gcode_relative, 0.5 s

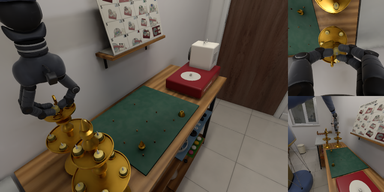R 853 35 1085, 11 2 -99, 24 97 5, 9, tips 0 -18 159, 15 15 160, -15 13 159. Base. Camera 421 186 1373, 47 -67 -57, -84 -55 -5

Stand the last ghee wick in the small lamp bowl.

G91 G1 X-1.1 Y2.1 Z-17.6 A3.7 B1.8 C0.1 S0.0
